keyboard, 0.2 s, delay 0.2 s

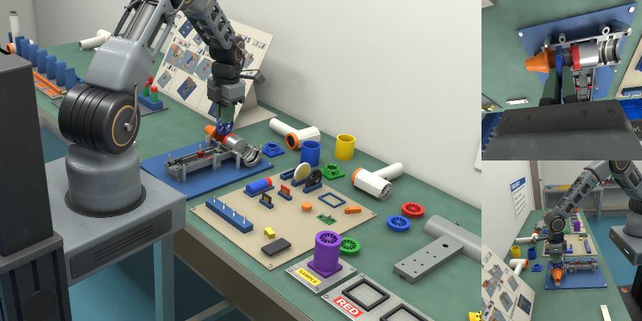R -14 682 1492, 0 100 0, 64 0 -77, 7. Base. Camera 787, 2 48 88, 100 -4 0

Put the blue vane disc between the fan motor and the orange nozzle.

> x1
